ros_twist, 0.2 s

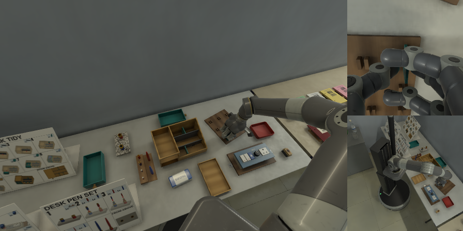R 578 228 50, -7 10 -99, -94 34 10, 16, tips 0 -21 176, 30 -18 147, 0 18 178, -30 -18 147. Base. Head 38 53. Camera -1 202 876, 47 37 -80, 61 -79 0

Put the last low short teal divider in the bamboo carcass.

twist: {linear: {x: 0.000, y: 0.000, z: 0.000}, angular: {x: 0.00, y: 0.00, z: 0.00}}
gripper: {position: 0.010}
thumb: {thumb_x: 0.000, thumb_y: 0.026, thumb_z: -0.006}
index: {index_x: 0.000, index_y: 0.000, index_z: 0.000}
middle: {middle_x: 0.000, middle_y: -0.030, middle_z: -0.011}
ring: {ring_x: 0.000, ring_y: 0.000, ring_z: 0.000}
cmd_vel: {linear: {x: 0.000, y: 0.000}, angular: {z: 0.00}}
head: {pan: 0.00, tilt: 0.00}
